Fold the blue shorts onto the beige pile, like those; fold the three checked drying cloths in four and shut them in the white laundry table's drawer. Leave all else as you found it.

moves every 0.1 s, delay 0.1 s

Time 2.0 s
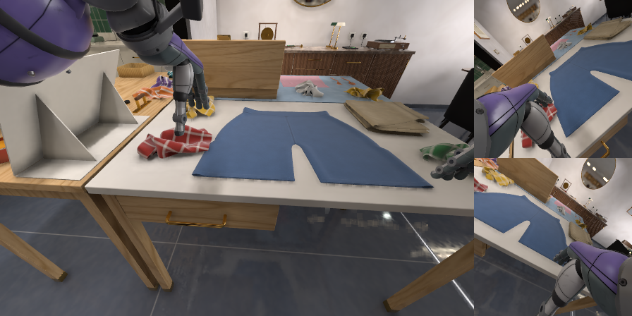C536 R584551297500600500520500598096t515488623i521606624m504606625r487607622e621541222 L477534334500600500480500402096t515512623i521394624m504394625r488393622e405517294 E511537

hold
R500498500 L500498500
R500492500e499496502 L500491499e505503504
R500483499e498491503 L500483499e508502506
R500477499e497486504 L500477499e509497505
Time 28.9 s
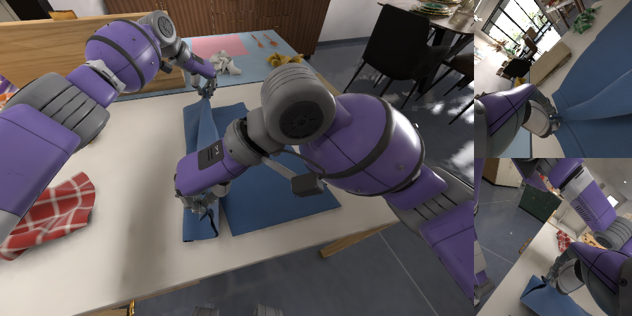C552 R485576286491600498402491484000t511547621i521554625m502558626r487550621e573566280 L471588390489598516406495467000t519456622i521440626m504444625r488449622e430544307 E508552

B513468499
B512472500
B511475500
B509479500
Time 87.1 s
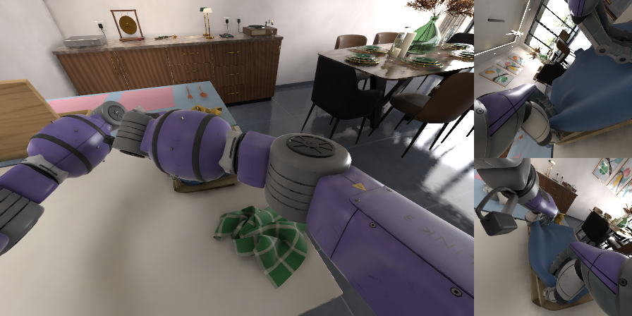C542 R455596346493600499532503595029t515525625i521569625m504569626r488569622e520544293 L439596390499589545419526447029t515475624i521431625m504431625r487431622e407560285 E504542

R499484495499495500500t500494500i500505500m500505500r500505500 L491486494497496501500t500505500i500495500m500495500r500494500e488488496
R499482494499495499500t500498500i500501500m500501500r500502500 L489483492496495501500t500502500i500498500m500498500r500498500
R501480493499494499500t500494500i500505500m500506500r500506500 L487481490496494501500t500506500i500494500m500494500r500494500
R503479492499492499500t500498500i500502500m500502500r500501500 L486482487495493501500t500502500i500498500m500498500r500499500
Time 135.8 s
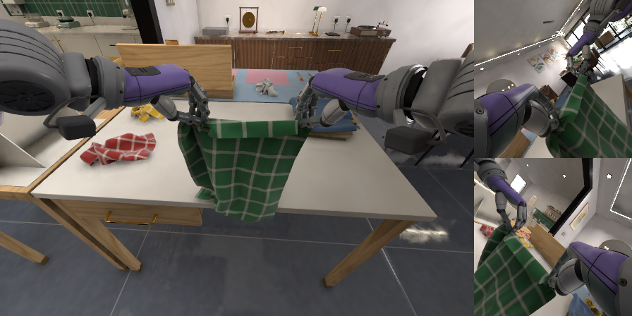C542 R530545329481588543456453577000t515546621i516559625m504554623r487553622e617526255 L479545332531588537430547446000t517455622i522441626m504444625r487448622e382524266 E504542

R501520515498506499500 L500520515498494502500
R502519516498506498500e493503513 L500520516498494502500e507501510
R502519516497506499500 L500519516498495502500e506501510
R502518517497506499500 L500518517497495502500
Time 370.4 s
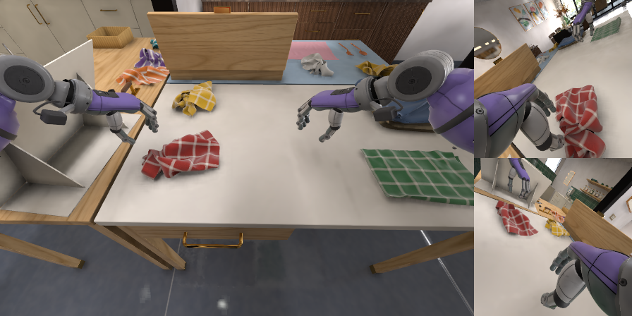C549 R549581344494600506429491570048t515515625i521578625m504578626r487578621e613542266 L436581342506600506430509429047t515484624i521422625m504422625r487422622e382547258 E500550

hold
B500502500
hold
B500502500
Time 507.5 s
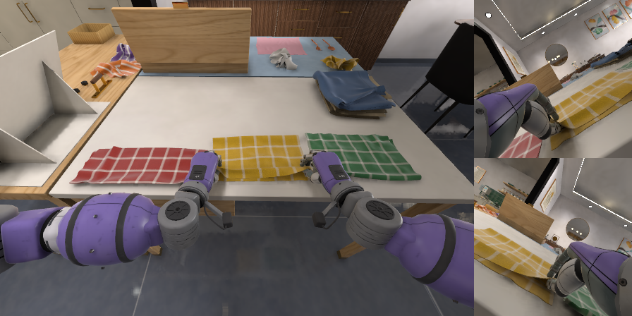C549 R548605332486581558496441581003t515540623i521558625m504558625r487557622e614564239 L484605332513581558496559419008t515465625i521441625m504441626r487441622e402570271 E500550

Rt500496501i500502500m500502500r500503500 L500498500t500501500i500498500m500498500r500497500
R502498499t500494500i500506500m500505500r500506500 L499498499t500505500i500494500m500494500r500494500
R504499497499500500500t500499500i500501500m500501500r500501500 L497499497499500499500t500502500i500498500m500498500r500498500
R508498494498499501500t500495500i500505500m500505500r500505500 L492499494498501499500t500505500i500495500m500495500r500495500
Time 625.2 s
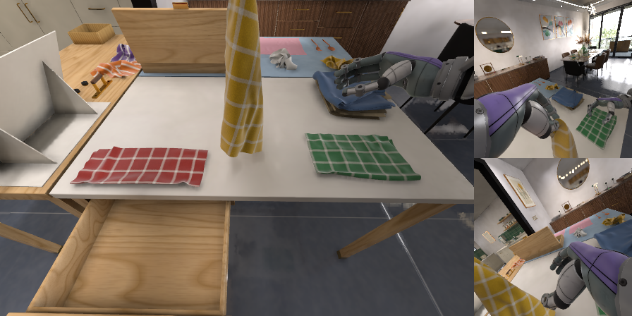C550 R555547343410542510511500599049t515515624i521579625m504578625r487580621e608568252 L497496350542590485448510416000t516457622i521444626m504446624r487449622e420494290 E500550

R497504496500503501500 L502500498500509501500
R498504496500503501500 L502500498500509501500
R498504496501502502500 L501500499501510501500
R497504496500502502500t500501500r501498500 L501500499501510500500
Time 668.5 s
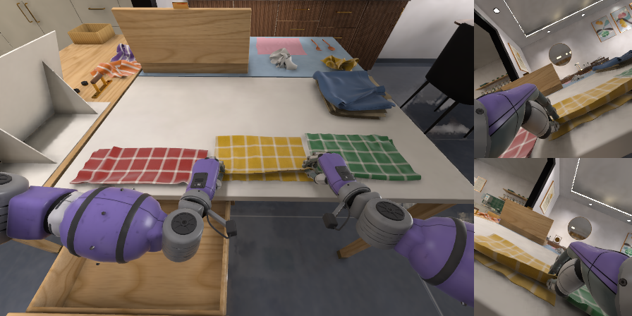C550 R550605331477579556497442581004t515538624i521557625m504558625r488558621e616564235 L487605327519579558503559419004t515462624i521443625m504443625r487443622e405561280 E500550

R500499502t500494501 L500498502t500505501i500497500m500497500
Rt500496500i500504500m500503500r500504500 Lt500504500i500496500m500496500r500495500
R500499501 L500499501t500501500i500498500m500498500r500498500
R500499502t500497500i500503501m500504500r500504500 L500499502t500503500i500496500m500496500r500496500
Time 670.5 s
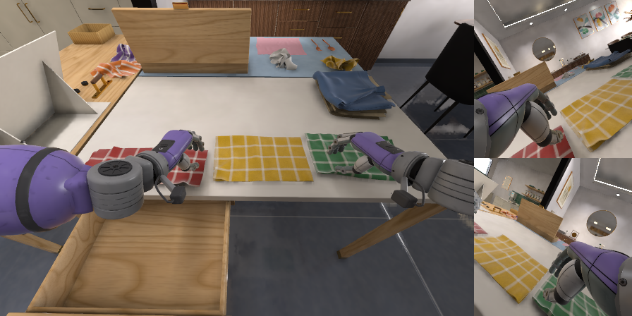C549 R563590327475590535476459588032t515523624i521571625m504570625r487571621e625533233 L472589330523589540484544412032t515477624i521430625m504430625r487429622e387538270 E500550

R501487502495489496500 L500488511495510504500t501500500i499500500r500501500
R500488502495489496500t500498500i500502500m500503500r500502500 L500489512495511504500t501502500i500498500m500497500r500498500
R498490501495488495500 L501489513495511504500
R497490501495488495500m500502500 L501489514495512504500t500502500
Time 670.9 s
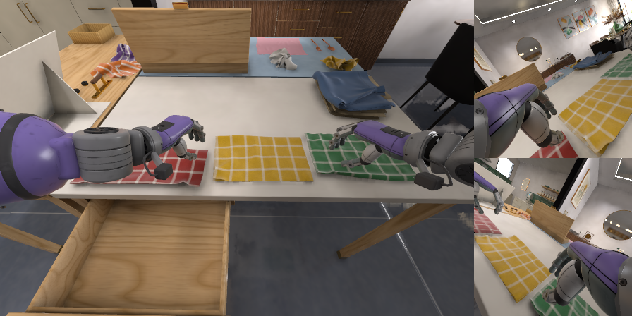C550 R563585328476594525460467586036t515522624i521572625m504572625r487572621e624531234 L472585335524593530468536412035t515478624i521428625m504428625r487428622e385531270 E500550

R496491502495488495500 L502490513495512505500m501500500
R496491502495487495500t500498500i500502500m500502500r500502500 L503490514495512505500t500503500i500498500m500498500r500498500
R496492502496487494500e499510508 L504492514496512505500t500502500e514469513
R496494502497488495500r500502500e495515515 L504494513497511505500
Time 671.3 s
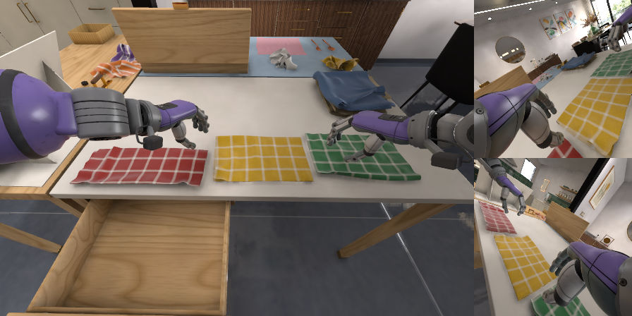C550 R562581328479597515443476579039t514520624i521574625m504574625r487574621e624537238 L473581340521596519451528417039t515480624i521426625m504426625r487425622e388521273 E500550

R496496503498490496500m499500500 L503496512497510504500
R497499502498492497500t501499500i500501500m500501500r500501500 L502499509497508503500t500501500i500499500r500499500e512485509
R498497502499494497500 L502496507499506503500e509489506
L502499504499504502500e506496505
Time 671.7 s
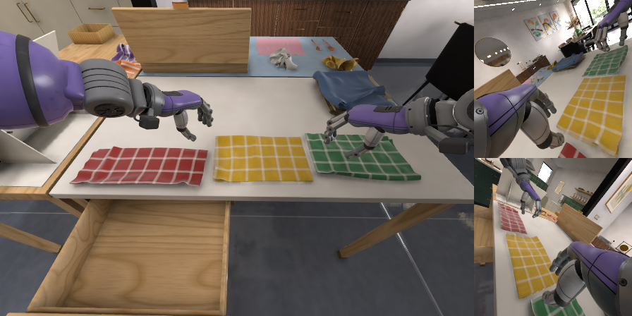C549 R560579329483598509431482570042t515519624i521575625m504576626r487576621e621543244 L474579344518598513438521424042t515481624i521424625m504425625r487424622e395510278 E500550

R500500500500499499500t500499500 Le502499502
hold
hold
R499501500
R497501500500498500500 L503501502500502501500
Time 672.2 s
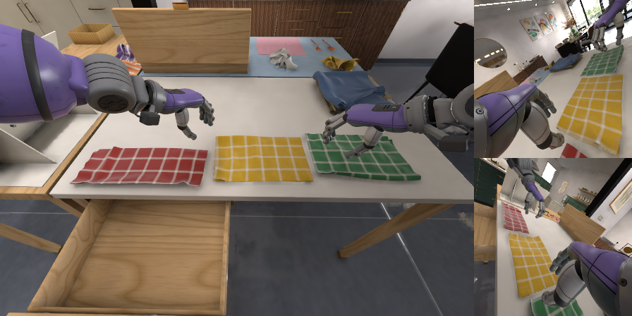C549 R560579329484598509430483569043t515518624i521575625m504576626r487576621e621543245 L475579345517598512437521425042t515482624i521424625m504425625r487424622e395510279 E500550

R494501500500496499500 L506501504500504501500e507498506
R491502501500494498500 L511502507500507502500e510501510
R487503502499492497500 L514503508500510503500e512506513
R483504502499490497500 L518504510500513504500e514512516
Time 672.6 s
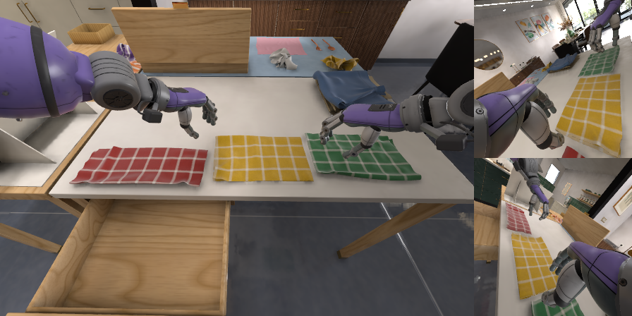C550 R558579329485599508427484566043t515518624i521575625m504576626r487576621e620545247 L477579346516598511433519429042t515482624i521424625m504425625r487424622e398509281 E500550

R480505501500488497500 L521506511500514504500
R478507501500487497500 L523507511501515504500
R477509501499487497500t500498500i500502500m500501500r500502500 L524508511501515504500t500502500i500498500m500498500r500498500
R476509502500487497500 L525510511501516504500
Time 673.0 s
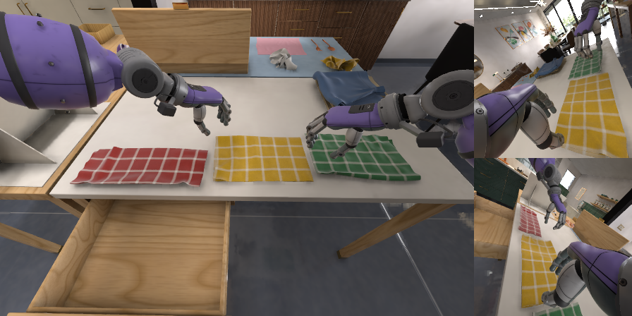C550 R550582329489599505416488553043t515518624i521575625m504576626r487576621e616551255 L485582351512599508419515443042t515482624i521424625m504425625r487424622e405515289 E500550

R475510502500487496500 L527511510501516503500i500499500
R473511501500486496500 L528512509500516503500
R472512501499486497500 L528512508500515503500
R472513501499486497500 L528513507500515503500e535515515
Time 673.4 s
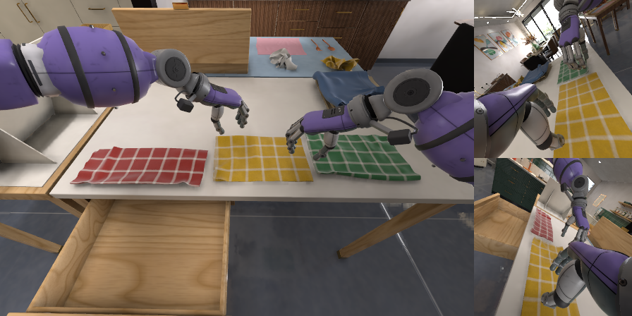C550 R540586330493600503407493536046t515516624i521577625m504577626r487578621e609557264 L496586355509599506408511463046t515483624i521423625m504423625r487422622e416524296 E500550

R470513502500486497500t500498500i500502500m500502500r500502500 L529514507500515503500t500502500i500498500m500498500r500498500
R470514501500486497500 L530513506500514502500
R470514501500487498500t500498500i500502500m500502500r500502500 L530514505500514502500t500502500i500498500
R470516501500487498500 L529516504501513502500m500499500
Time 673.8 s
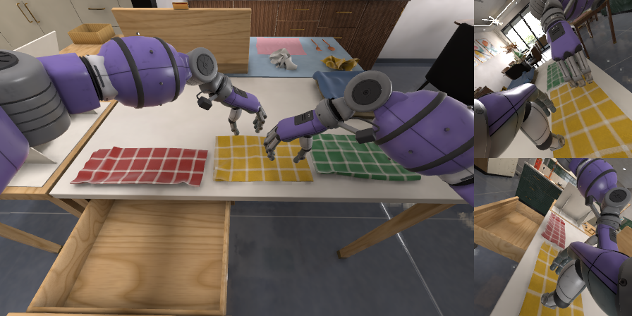C550 R527593330498600501401498514049t515515624i521579625m504579626r487579621e596562276 L509592358506600503401507486049t515485624i521421625m504421625r487420622e436533303 E500550

R474517501500489498500 L525518504501511502500t500501500i500499500
R481521500500492498500 L517521502500507502500
R491521500500496499500 L509521501500503501500
R497519500 L503518500
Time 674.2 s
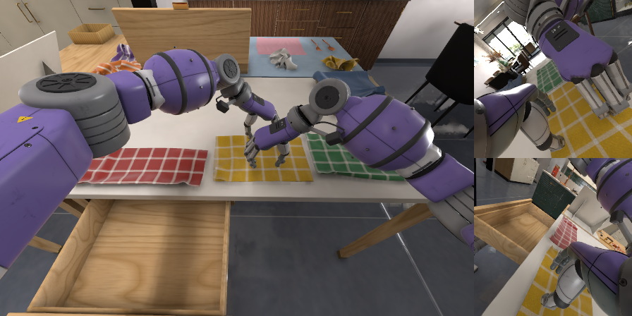C550 R518599331500600500400500501050t515514624i521579625m504579626r487580621e590565280 L518599359504600503400504499050t515486624i521420625m504420625r487420622e448539303 E500550

R499514500 L501514500
R500509500 L500509501
R500506500 L500507500
R500505500 L500505500
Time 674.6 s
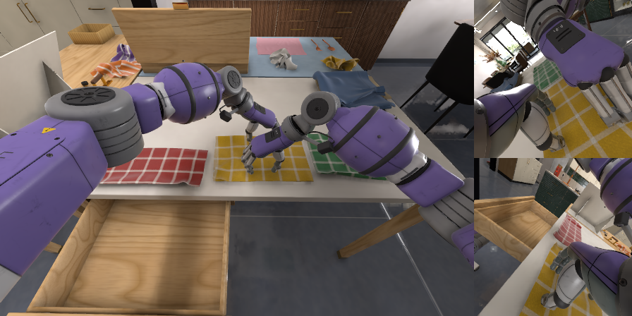C550 R517605331500600500400500500050t515514624i521579625m504579626r487580621e589567279 L519605359504600503400504500050t515486624i521420625m504420625r487420622e451542303 E500550

R500505500 L500505500
R500505500 L500504501
R500505500 L500504500
R500505500 L500505500
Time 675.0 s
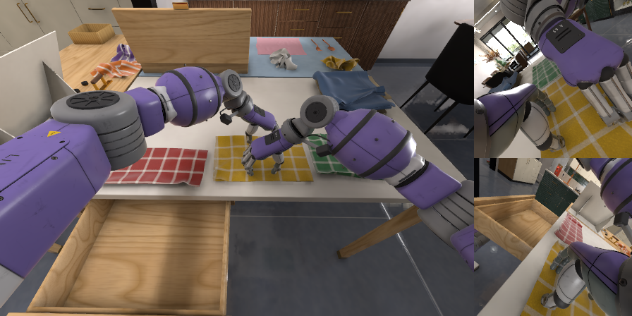C550 R517607331500600500400500500050t515514624i521579625m504579626r487580621e588568279 L519607359504600503400504500050t515486624i521420625m504420625r487420622e451544303 E500550

R500504500 L499505500
Rm500501500
hold
L500503500500501500500
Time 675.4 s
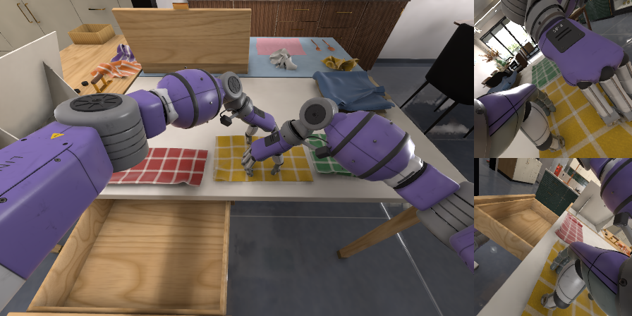C549 R517608331500600500400500500051t515514624i521579625m504579625r487580621e588568279 L518608359504600503400504499050t515486624i521420625m504420625r487420622e452544303 E500550

hold
Ri500501501
Rr500498500 Lr500502500
R501503500t501506500i500497500m500499500r500494500 L499503500t501495500i500503500m500502500r500506500
R502503500t501511499i500495499m500497499 L498503500t501490499i500506499m501503499
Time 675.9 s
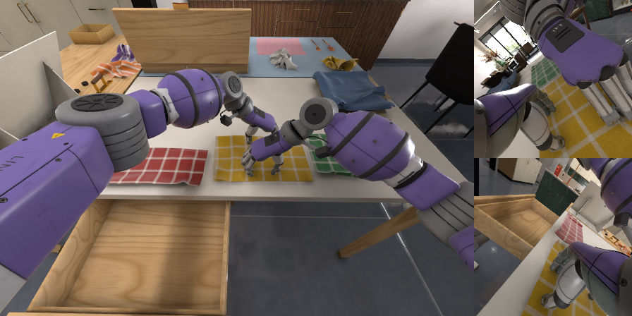C549 R517608331500600500400500500051t515514624i521579626m504580625r487579621e588568279 L518608359503600503400503500050t515486624i521420625m504421625r487421622e452544303 E500550

R502504500t501514498i500492499m500496499 L497503501t501486498i500508499m501504499
R503503500t501513498i500492499m500495499r500497500 L498502500t501487498i500507499m500504499r500503500
R503503500t500510498i500493499m500495500r500497500 L498502500t501490499i500505500m500505500r500503500
R503503500t500506499i500494499m500496500r500496500 L498501500t500493499i500504500m500505500r500504500
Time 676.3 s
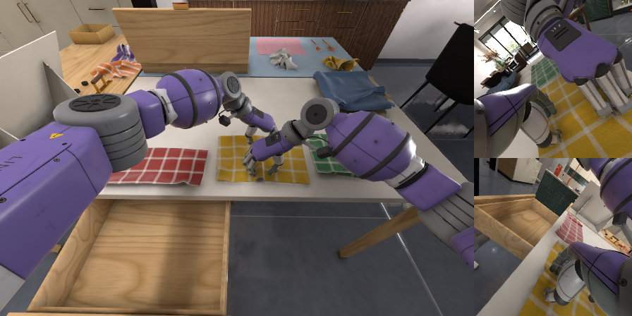C549 R518608331500600500400500500032t516527623i521573625m504575624r487573621e589568278 L518609359504600503400503500031t516473623i521429624m504425624r487427622e451544302 E500550

R503503500t500505499i500494499m500496500r500496500 L498501500t500494500i500504500m500505500r500504500
R503502500i500495500m500497500r500496500 L498501500t500495499i500505499m500504499r500505500e496497500
R503502500t500504500i500496500m500497500r500497500 L498501500t500497500m500504500r500504500
R503502500i500496500m500497500r500497500 L498501500t500498500i500504500m500503500r500504500
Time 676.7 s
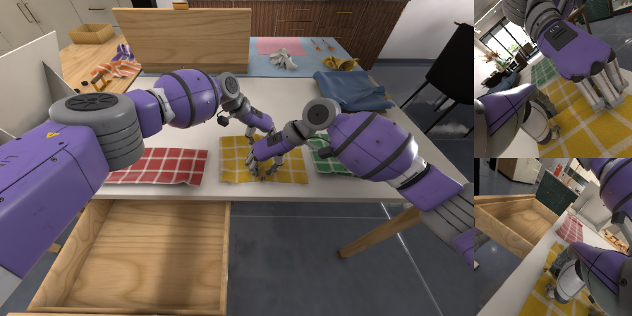C549 R518608331500600500400500500021t516533622i521567624m504570624r487568621e589568278 L517608359504600503400504500019t516466622i521433624m504431624r487432622e450544303 E500550

R504502500500500500500t500503500m500497500r500497500 L498500500i500502500r500503500
Rt500503500i500496500m500497500r500497500 L498500500t500498500i500503500m500503500r500503500
R503502501t500503499i500496500m500497500r500497500 L498501500t500497500i500503500m500503500r500503500
Rr500497500 L498501500t500499500i500502500
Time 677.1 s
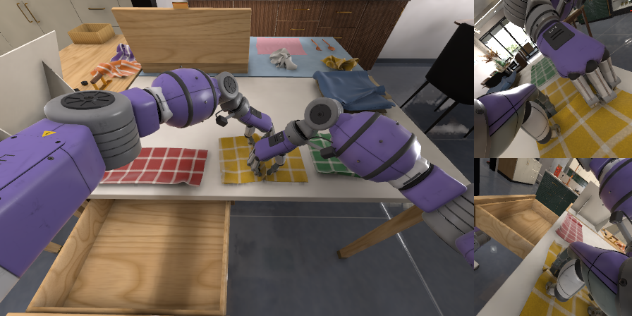C549 R519608331499600500400499500014t516536622i521564624m504566624r487565621e590568277 L516608359504600503400504500014t516464622i521436624m504434624r487436622e449543303 E500550

R502502500t500501500m500498500r500497500 Lt500502500r500503500
Rt499497502i500500501 Lt500503501r500503500
Rt499495502i500501501m500500501r500498500 Lt500504502i500499501
R501502500r500498500 Lt500504502m500500501
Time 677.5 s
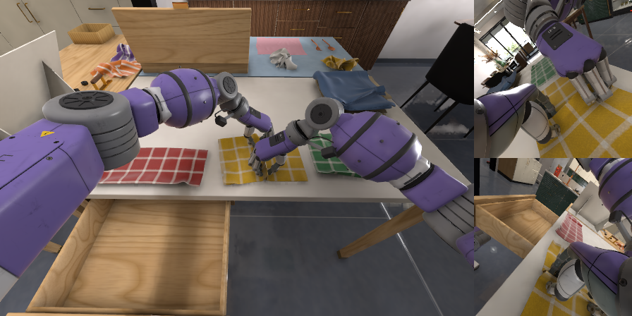C549 R520608331499600500400499500013t516536623i521562624m504564624r487562621e590568277 L516608359504600503400504500013t515465623i521437624m504436624r487440622e449544303 E500550

Rm500500501r500498500
Rt500497501 Lm500501501r500501500
Rt500497501 Lm500501500
Rt500497501i500502501
Rt500496501r500504500 Lt500504501r500498500
Rm500499500 Lr500495500
Rt500496501
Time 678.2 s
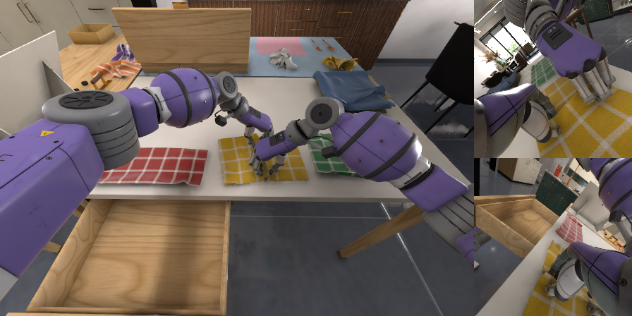C549 R520608331499600500400499500016t515533623i521562625m504564625r487562621e590568278 L516608359504600503400504500014t515466623i521437625m504436625r487440622e449543303 E500550

Rt500496502 L499501500500500499500t500505501
Rr500499500 Lt500503501m500501500r500502500
Rt500499500i500501500r500495500 Lt500501501r500505500
Rt500505499i500497500m500498500r500494500 Lt500495499i500503499m500502499
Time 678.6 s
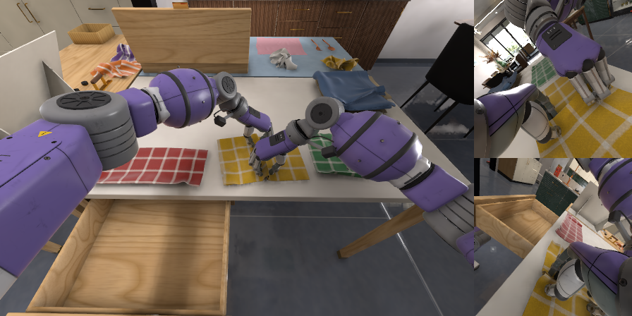C549 R520608331499600500400499500016t515532624i521563625m504563625r487563621e590568278 L515608359505600503400505500016t515467624i521436625m504437625r487438622e448544303 E500550

Rt501510497i500494498m500496499r500495500 Lt501491498i499506499m500503499
Rt501511497i500493498 Lt501489497i499507499m500503499r500502500
Rt501509497i500494498m500497499r500498500
Lt500494498i500504499m500503500r500502500
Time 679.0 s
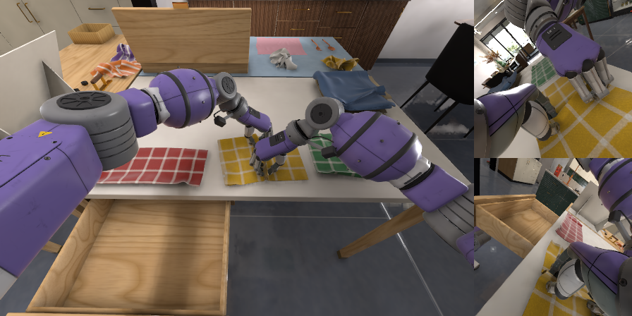C549 R520608331499600500400499500007t516538623i521559624m504561624r487558621e590568277 L515608359505600503400505500005t516460622i520441625m504440624r487442622e448544303 E500550

Lt500494498i500505498r500502500
hold
Rr500499500 Lm500502499r500502500
hold
Lm500502499
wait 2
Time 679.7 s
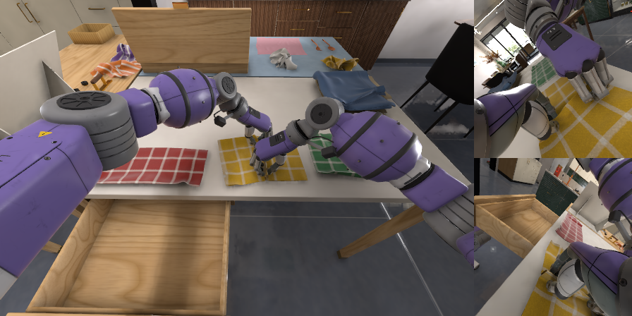C549 R520608331499600500400499500005t516539622i521558624m504560624r487557622e590568277 L515608359505600503400505500002t516458622i521442624m504442624r487445622e448544303 E500550

hold
hold
R501501500 L500500501
hold
Rm500498500
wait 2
R500500500t501507498i500496499r500499500 L501499500t500494498i500504499
R499497500m500498499 L501496500i500505499
R499494500i499495499 L501493500500500501500m500502500
R499491500t501507498r500499500e502493503 L500491500t501494498
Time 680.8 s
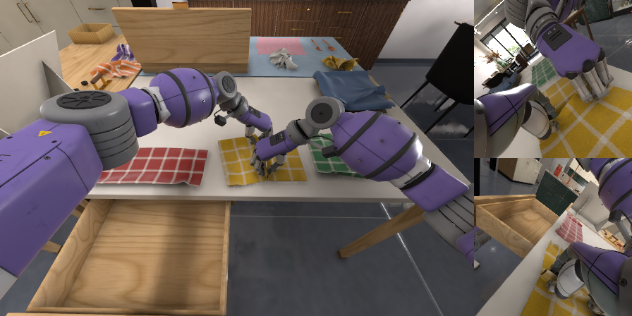C550 R520608331500600500400500500003t516540622i521558624m504559624r487557622e590568277 L516607359505600503400505500001t516458622i521442624m504442624r487445622e448543303 E500550

R499488500 L501489499t501493498i500505498m500503499r500501500
R498487500r500498500 L501487499500500501500i500506498
R498487499t501508498i500495499m500498500 L501487499
R498486499 L501486499
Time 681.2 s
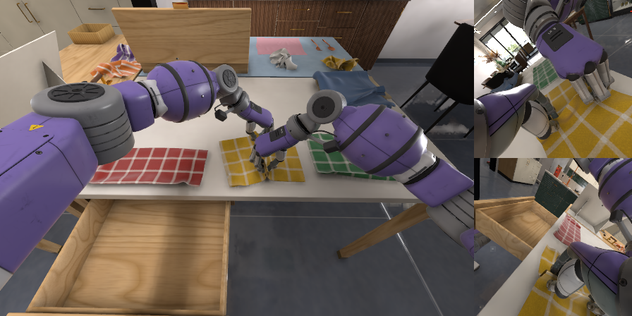C549 R519603331500600500400500500003t515540622i520557624m504559624r487556622e591565279 L516603358503600503400503500000t516458622i521442625m504443624r487445622e447540303 E500550

R498486498i500494498m500497499 L501487498m500503499r500501500
R498487498t501509497i500493498m500496499r500498500 L501487498500500501500
R498488498 L501487498
R498490498i500493498 L501489498t500492497
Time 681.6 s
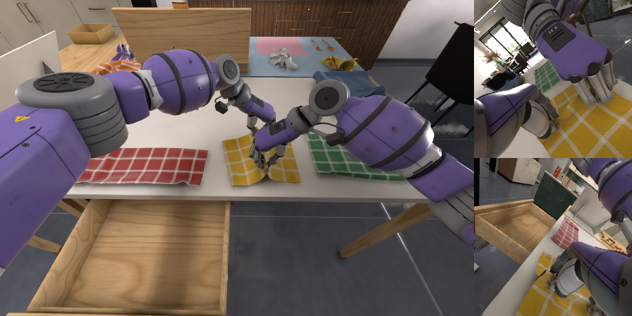C550 R518598330500600500400500500002t515540623i521557625m504558625r487555622e591564280 L516598358503600503400503500000t516458622i521442625m504443624r487446622e446537303 E500550

R498492498 L500493499
R499494499i500492498r500499499 L500495499
R499497499 L500497500
Rt501510497m500496499
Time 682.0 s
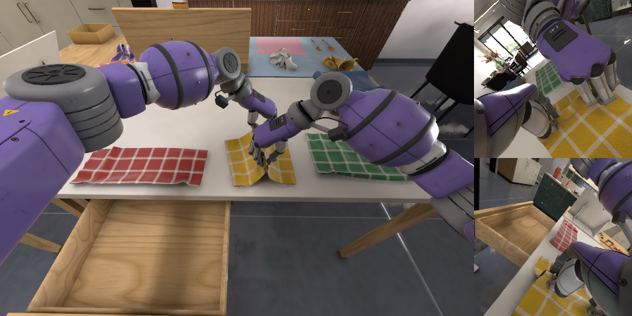C550 R518594329500600500400500500002t515540623i521557625m504557625r487554622e591562281 L516594357502600503400502500000t516458622i521442625m504443624r487446622e445535304 E500550

Rt501511496i499492497r501498500
hold
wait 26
R499496498 L500496498e498493501
R498491495 L499491495500500501500
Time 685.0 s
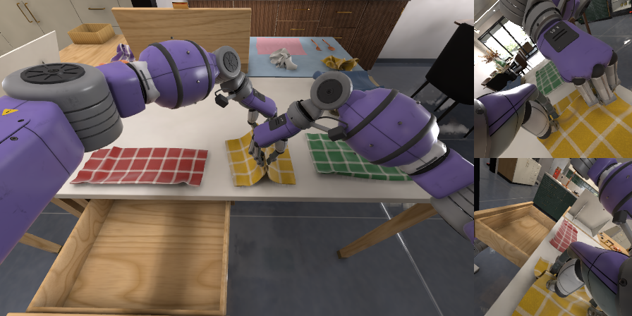C550 R518594329500600500400500500002t515540623i521556625m504556625r488553622e591562281 L516594357502600503400502500000t516458622i521442625m504443624r487446622e445535304 E500550

R497484492501500500500 L496485492499500501500
R495481489 L494481489499500501500
R492478485 L493477485499500501500
R489476481501500500500 L491475481499500501500
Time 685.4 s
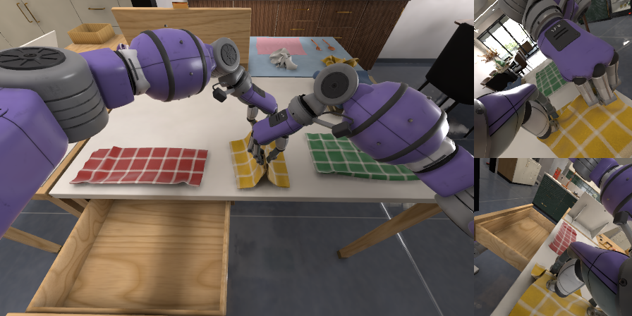C550 R516588326500600501400500500002t515540623i521556625m504556625r488553622e592561281 L515588354501600503400501500000t516458622i521442625m504443624r487446622e441530304 E500550

R487477478 L488477479
R486479477 L486480477498500500500
R484481476499500500500 L484482476e472484491
R483483475498500500500 L483483475e473482490
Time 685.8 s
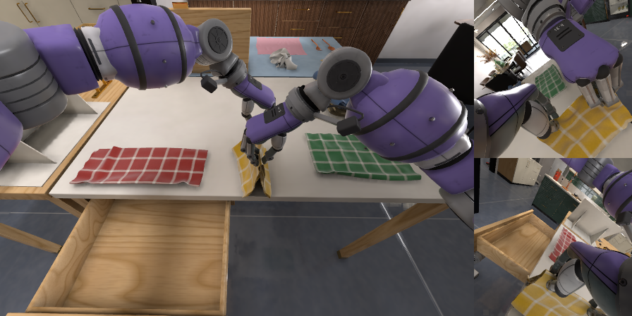C549 R511579318500600502400500500002t515540623i521556625m504557625r488553622e592558282 L511579346500600502400500500000t516458622i521442625m504443624r487446622e430523302 E500550

R482486474 L482485474
R481488474 L481488474499500500500
R480492474499500500500 L480492474
R479494474 L478494475
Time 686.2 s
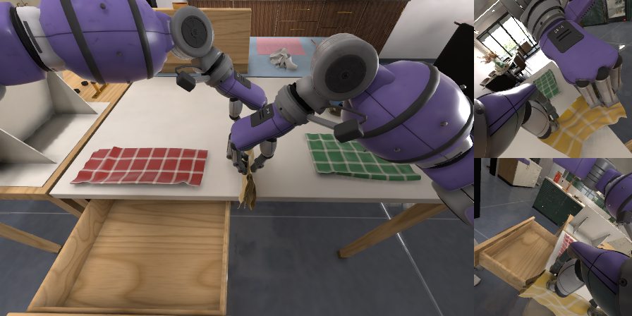C549 R504573307500600501400500500002t515540623i521556625m504557625r488552622e589557285 L503573335500600501400500500000t516458622i521442625m504443624r487446622e418517297 E500550

R478497474 L478497475
R477499475 L477499475e475495483
R476500474 L476500475
R476500475 L476500475499500500500
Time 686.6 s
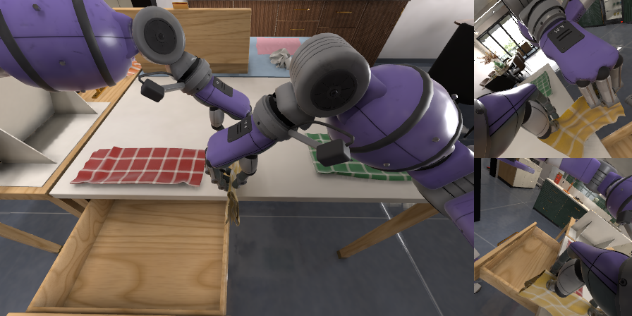C550 R495572297500600500400500500002t515540623i521556625m504556625r488553622e583558288 L494571325500600501400500500000t516458622i521442625m504443624r487446622e407515290 E500550

R475500476 L475500476
R475500477 L475500477
R474500477 L474500478
R473500478 L473500479
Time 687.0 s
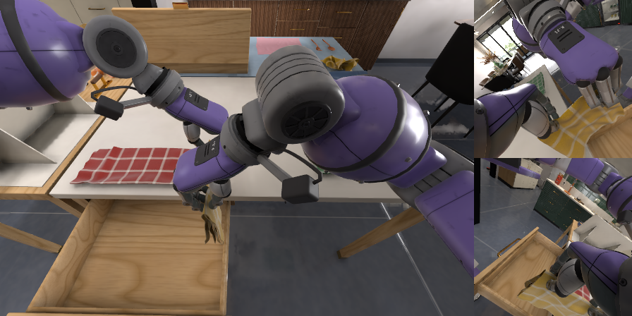C550 R485572286500600500400500500002t515540623i521556625m504556625r488552622e573559292 L484571314501600500400501500000t516458622i521442625m504443624r487446622e396516281 E500550

R472501479 L472502480e479502474
R472504480 L472504480
R472507481 L472506481
R472510482 L472509482
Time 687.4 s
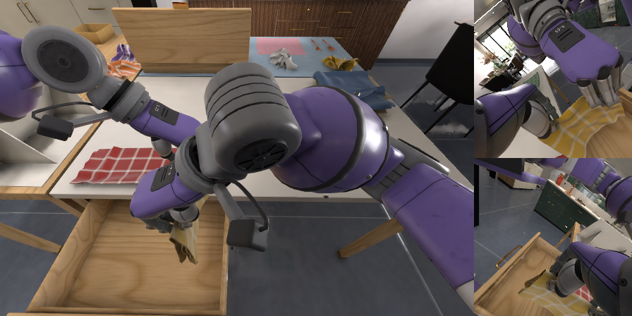C550 R474572278500600500400500500002t515540623i521556625m504556625r488553622e560560296 L473572306501600500400501500000t516458622i521442625m504443624r487446622e386517270 E500550

R473512484 L473512484500500501500
R473514485501500501500 L473514485
R472515488 L472516488501500500500
R472516491501500500500e475503498 L471517492
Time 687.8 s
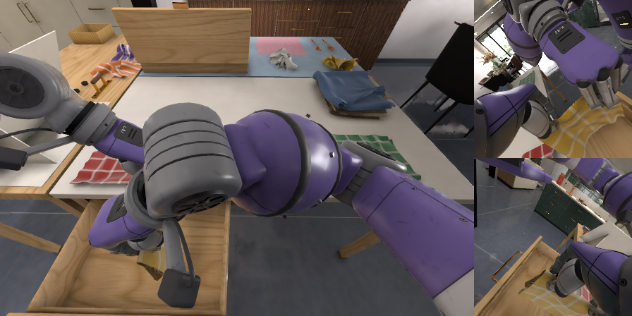C550 R462577271500600501400500500002t515540623i521556625m504556625r488553622e548563296 L461577299500600501400500500000t516458622i521442625m504443624r487446622e379522257 E500550

R472518494501500500500 L471518495501500500500
R472520496502499501500 L472520496
R474521497e483498498 L474522497501500501500
R475523498502500500500e483500497 L475523498502500501500
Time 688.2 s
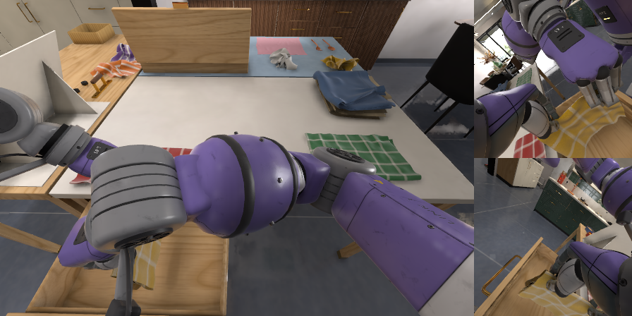C550 R450585268500600502400500500002t515540623i521556625m504556625r488553622e538565295 L450584296501600502400501500000t516458622i521442625m504443624r487446622e375526246 E500550

R476524499 L476524499
R477524498502500501500 L476524499502500500500
R477524499 L476524499
R477525499 L477524500
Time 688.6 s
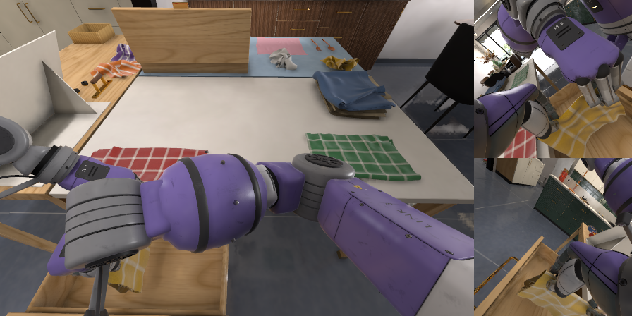C550 R440594267500600505400500500002t515540623i521556625m504556625r488553622e531566292 L439594296500600505400500500000t516458622i521442625m504443624r487446622e373529239 E500550

R479523500501500500500 L480523500501500500500
R483520500 L483520500
R487515500501500501500 L487515500501500500500
R492510500 L491510500
